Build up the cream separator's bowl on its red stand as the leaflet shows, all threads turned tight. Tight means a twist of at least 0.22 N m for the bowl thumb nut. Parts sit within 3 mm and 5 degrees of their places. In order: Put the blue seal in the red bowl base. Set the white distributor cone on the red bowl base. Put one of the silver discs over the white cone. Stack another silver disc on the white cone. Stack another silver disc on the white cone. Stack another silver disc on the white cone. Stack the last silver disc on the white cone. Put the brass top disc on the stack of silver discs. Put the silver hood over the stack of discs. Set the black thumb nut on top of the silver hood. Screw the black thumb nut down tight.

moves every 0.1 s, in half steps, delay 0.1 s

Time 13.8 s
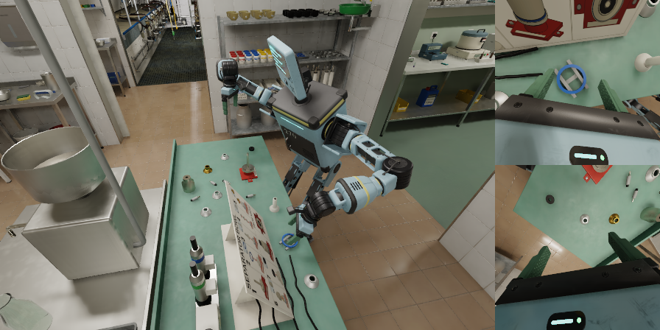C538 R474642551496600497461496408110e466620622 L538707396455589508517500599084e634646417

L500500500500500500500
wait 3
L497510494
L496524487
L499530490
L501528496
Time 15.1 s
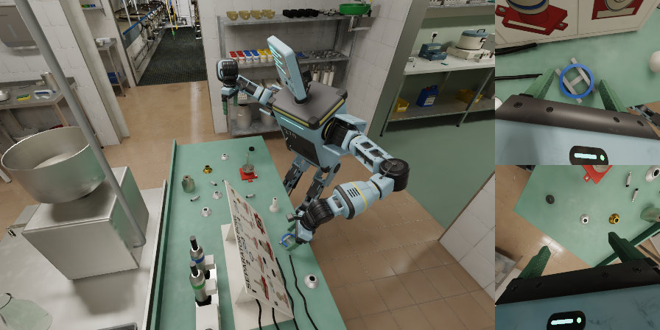C538 R474642551496600497461496408110e466620622 L537714394455589508517500599084e632648417

L500500500500500500460
L500500500500500500460
L500500500500500500460
L500500500500500500460
L500500500500500500490
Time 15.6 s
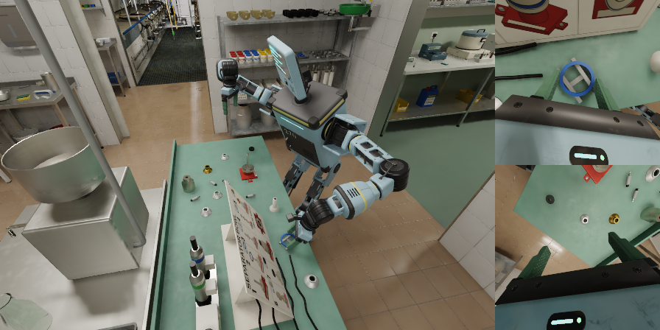C538 R474642551496600497461496408110e466620622 L537714394455589508517500599064e632648417

L500500500500500500490
L500500500500500500490
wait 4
L496474513500502500500
L488450528500504500500e504482501
L477442556500508500500e497476503
L465450585500514500500e487474501
L461458600500518500500e479478498
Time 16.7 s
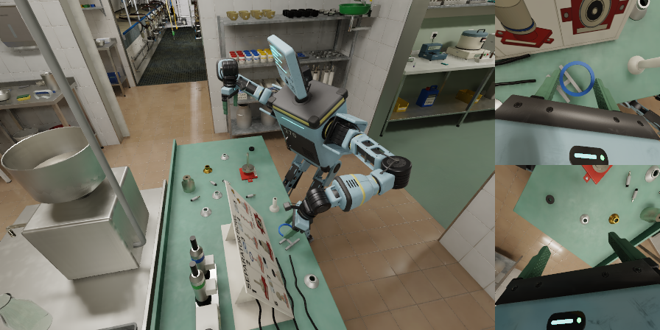C538 R474642551496600497461496408110e466620622 L532703408456589511525500597064e631643417

L461456600500518500500e473476498
L463456599500516500500e467474498
L463458599503516500500e460470500
L461458600503518500500
L461456600500518500500
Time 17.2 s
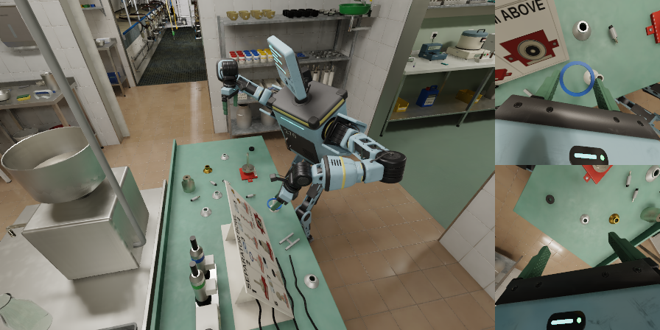C538 R474642551496600497461496408110e466620622 L521691435459589518540500592064e622636417

L461458600500516500500
L463458599501516501500e442460509
L463456599501518501500
L461456600500518500500
L463458599501516499500
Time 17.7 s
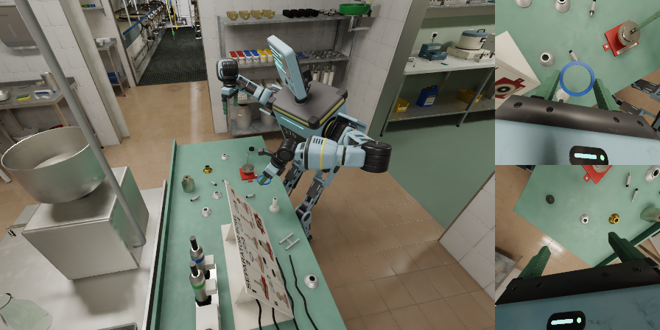C538 R474642551496600497461496408110e466620622 L512681459462589523552500585064e605626420

L461456597501516501500e432460528
L463456599501516501500
L463458599500516500500
L461458597500516500500
L463462599500518500500e428470546
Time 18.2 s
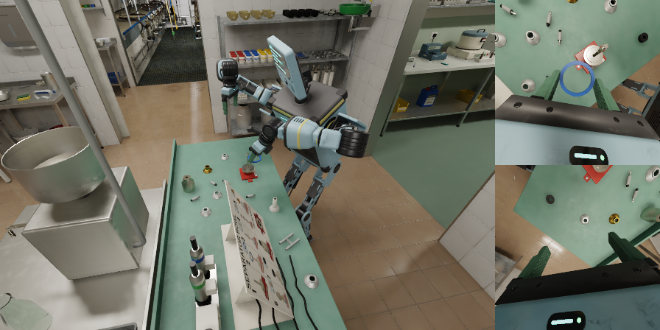C538 R474642551496600497461496408110e467620622 L502669486466589529564500577064e586616429

L464486597501518501500e428482546
L467516592501518501500e428496543
L476560563501514501500e442516526
L487592532501510501500
L499608510
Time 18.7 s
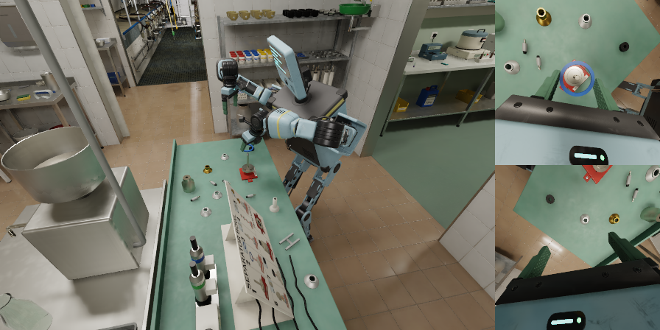C538 R474642552496600497461496408110e466620622 L495681506470589534575500566064e569617438

L501602501500504500500
L503580500
L501552501500502500500
L500526500
hold
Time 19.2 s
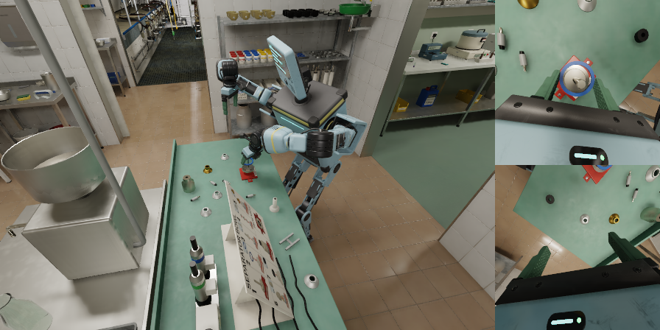C538 R474642551496600497461496408110e467620622 L495697506471589534576500565064e565625436

hold
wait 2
L503516497
L503530494e496506501
L503534497
L500528500
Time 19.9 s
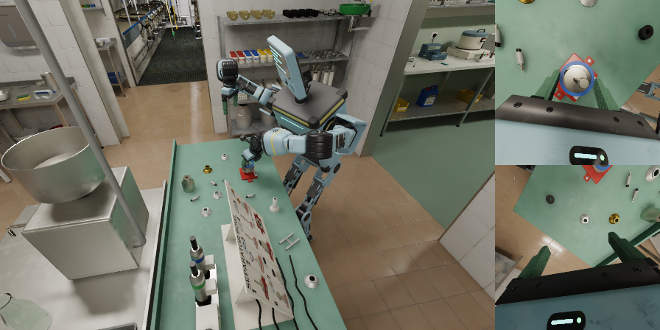C538 R474642551496600497461496408110e466620622 L495702505471589535576500565064e564627436

L500524500
L500518500
hold
hold
hold
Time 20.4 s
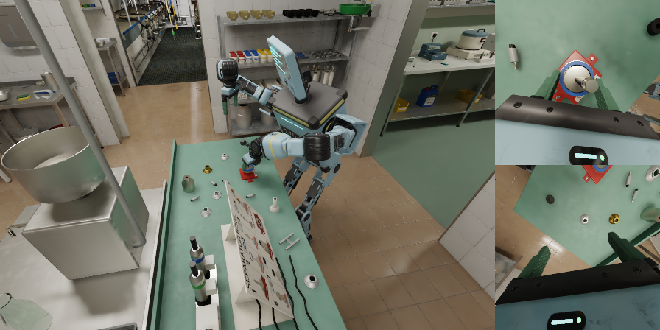C538 R474642551496600497461496408110e466620622 L495705505471589534576500565064e563628437

L500500500500500500516
hold
hold
hold
L500486500
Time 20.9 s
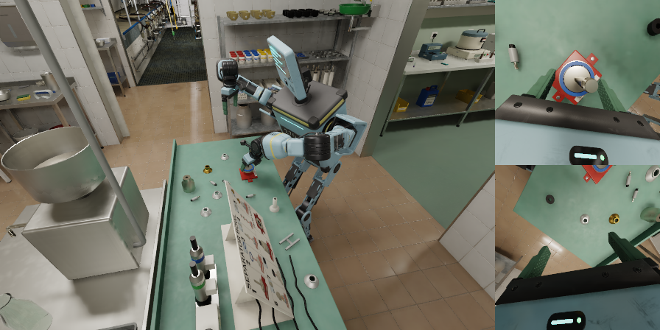C538 R474642551496600497461496408110e466620622 L495705505471589534576500565080e563628437

L500458500
L500428497
L501406496499500499500
L510410479496502496464
L523430449492504494500e544470485
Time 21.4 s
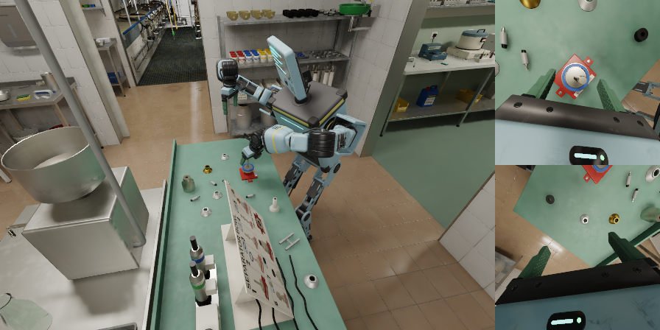C538 R474642552496600497461496408110e466620622 L496687504472590533576500565070e568622436

L537462421487504490500e551484475
L546494407486506489500e553496471
L547516403485506487500
L549520401483506486500
L547520400483506486500
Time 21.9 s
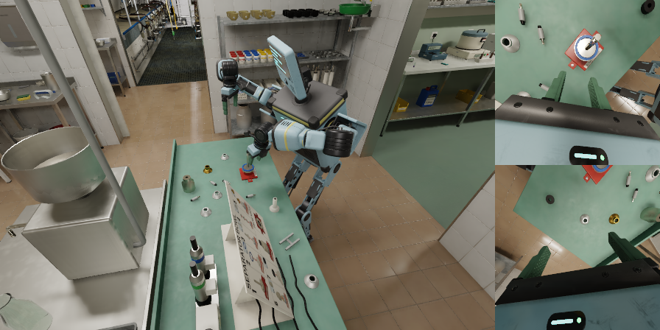C538 R474642551496600497461496408110e466620622 L508685480483596522579500561044e583621428

L547520400483506489500e547506479
L547520400483504489500e547504482
L549518401482504487500e545506483
L549518401482506487500e544508485
L546518401483506489500e541508488
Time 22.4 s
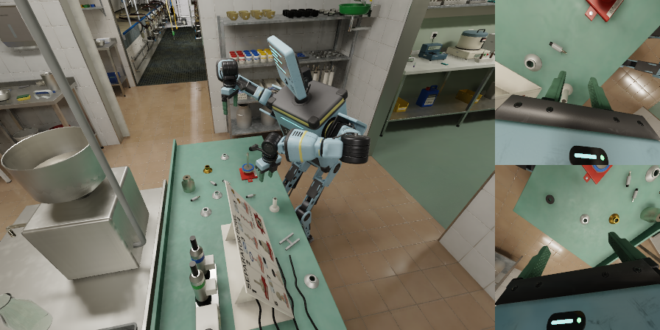C538 R474642551496600497461496408110e466620622 L520689455493599509582500557044e595623423

L537520418485504490500
L527524445490502493500
L514520472494502497500
L504512490
L499502499499500499500
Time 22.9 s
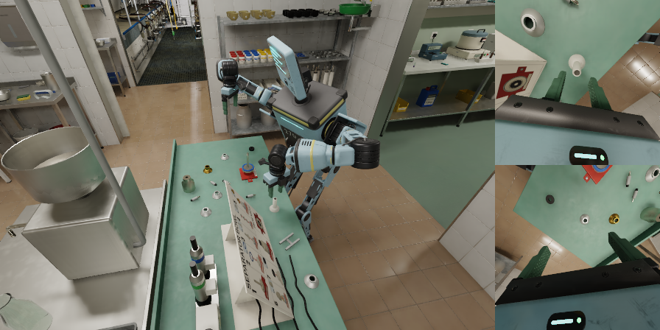C538 R474642551496600497461496408110e466620622 L527694440499600500584500555044e601625420

hold
hold
hold
L500520503
L500538503
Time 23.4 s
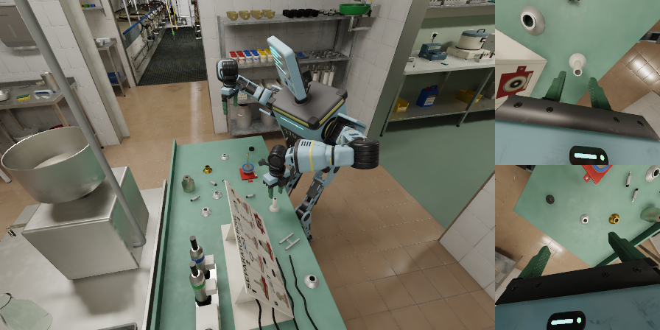C538 R474642552496600497461496408110e466620622 L527697440500600500584500555044e600626420

L499546501
L499542501
L500534500
L500522500
L500512500
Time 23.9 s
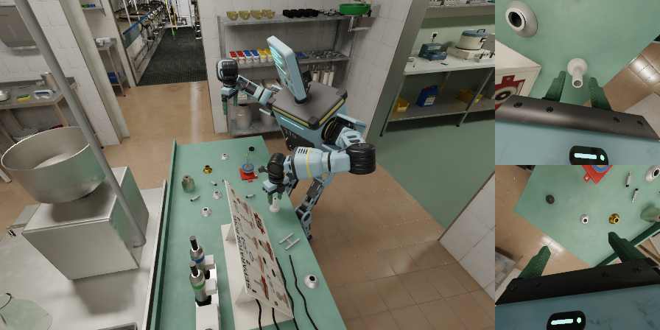C538 R474642551496600497461496408110e466620622 L527706440500600500584500555044e598630419

hold
hold
L500498500500500500460
L500500500500500500460
L500500500500500500460
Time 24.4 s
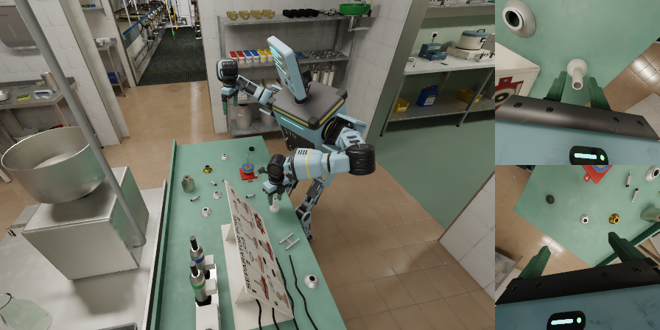C538 R474642551496600497461496408110e466620622 L527706440500600500584500555020e598630419

hold
hold
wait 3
L497474506e500482506
L491450517500502500500e496472510
L477442545500506500500e477464517
